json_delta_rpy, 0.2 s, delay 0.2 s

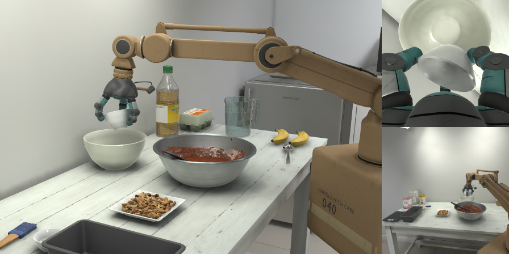R 748 -369 162, 13 -1 -99, 38 92 4, 80, tips 0 -50 119, 42 24 119, -46 27 119. Camera 1008 1112 509, -31 -92 -25, -95 32 2

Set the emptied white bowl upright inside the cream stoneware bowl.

{"arm": {"position": {"x": 4.0, "y": -3.9, "z": -4.0}, "rotation": {"roll": -2.2, "pitch": -0.3, "yaw": 0.8}, "grip": 0.49}}
